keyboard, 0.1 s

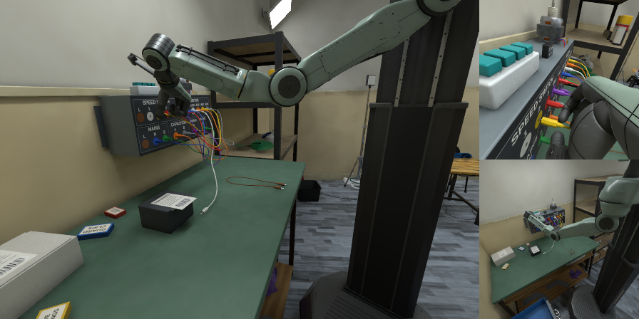R -263 68 789, -40 88 24, 40 -7 91, 7, tips 22 36 129, 24 73 130, 8 52 85, -13 48 79. Base. Camera 1173, -1 28 96, 100 3 0

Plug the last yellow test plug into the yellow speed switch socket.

> z2 middle 0 0 1
